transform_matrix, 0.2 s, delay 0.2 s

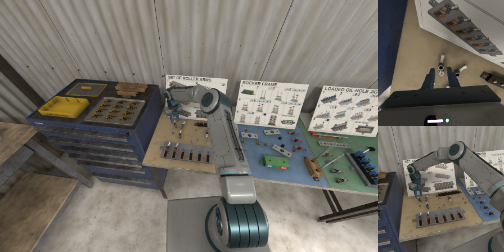R 694 194 49, -1 0 -100, 30 -96 -1, 30. Base. Head -4 48. Camera 3 145 756, 67 -5 -74, -7 -100 0
matrix: 0.955 0.295 -0.014 0.694 0.295 -0.955 0.002 0.194 -0.012 -0.006 -1.000 0.049; gripper: 0.030
base: 0.000 0.000 0.000
head: -0.072 0.838

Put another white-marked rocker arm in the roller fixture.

matrix: 0.954 0.299 -0.006 0.695 0.299 -0.954 0.004 0.195 -0.005 -0.006 -1.000 0.048
